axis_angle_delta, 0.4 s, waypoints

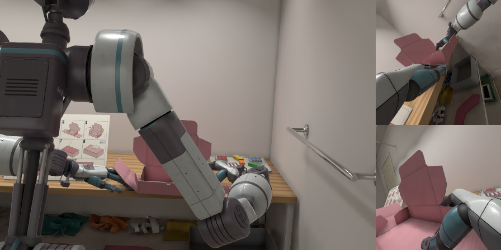R 562 -421 828, 3 86 -51, 89 21 40, 84, tips 36 7 153, 30 114 154, 6 109 154. L 464 -45 791, 39 -20 -90, -44 82 -37, 28, tips 88 -108 107, 43 -151 141, 8 -163 148. Base. Camera -930 -379 1329, 98 1 -17, 2 -100 3

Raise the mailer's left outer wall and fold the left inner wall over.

right position: 0.2 0.3 -0.8; rotation: 0.10 -0.93 -0.35 1.7; gripper: 8.3; thumb: -1.5 0.0 0.0; index: 0.0 -0.4 0.0; middle: 0.0 0.0 0.0
left position: -1.4 -0.9 1.4; rotation: 0.38 -0.52 0.77 16.6; gripper: 2.8; index: 0.0 -0.1 0.0; middle: 0.0 0.0 0.0
base: 0.0 0.0 0.0
